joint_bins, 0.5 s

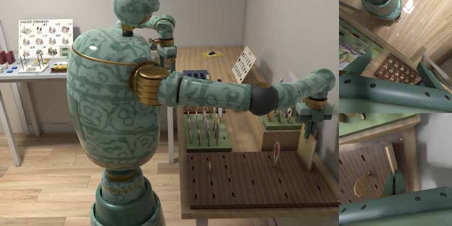R joints 93 41 -88 57 -125 105 -83, 610 -377 120, 0 0 -100, 91 -42 0, 3. L joints 113 61 -90 141 -113 113 -137, 320 222 220, 0 0 -100, 0 100 0, 110. Torso joints 308. Base. Camera -249 -1078 748, 36 81 -47, 91 -42 -2

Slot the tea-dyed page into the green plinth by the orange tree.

167 139 118 159 125 168 128 0 128 128 128 128 128 128 128 255 128 128 128 128
